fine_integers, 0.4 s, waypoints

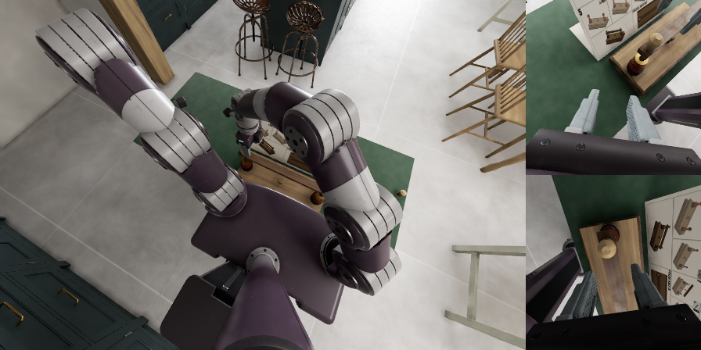R 281 229 264, 0 0 -100, 100 0 0, 51. L 235 430 272, 37 -44 -82, -77 -64 0, 42. Base. Camera -10 30 860, 32 16 -93, 45 -89 0
28085,22853,26413,-22229,-22180,-4,5137,23501,42963,27235,25133,-11826,7944,4233,0,0,0

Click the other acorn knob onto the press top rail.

32128,7429,27284,-22280,-22223,196,5137,23503,42914,27249,25149,-11831,7935,4233,-23,-18,1
